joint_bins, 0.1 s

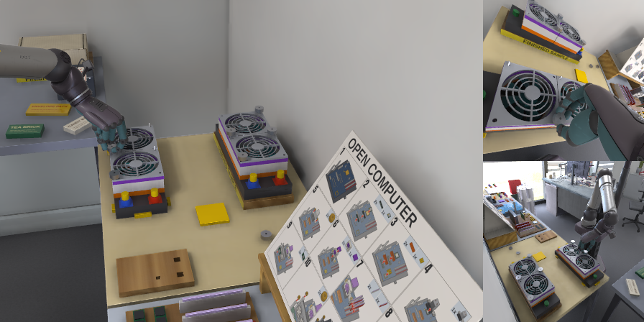R joints -53 19 -12 95 -37 65 97, 470 238 98, 0 0 -100, 77 -64 0, 13, tips 10 33 123, 24 62 125, 5 59 123, -10 42 56, -22 42 51. Torso joints 501. Base. Camera 246 -1001 848, 36 76 -54, 91 -41 2

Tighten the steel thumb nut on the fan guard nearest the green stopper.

128 128 128 128 128 128 128 21 122 121 130 129 131 129 129 133 129 129 128 129 128 128 128 128 128 128 128
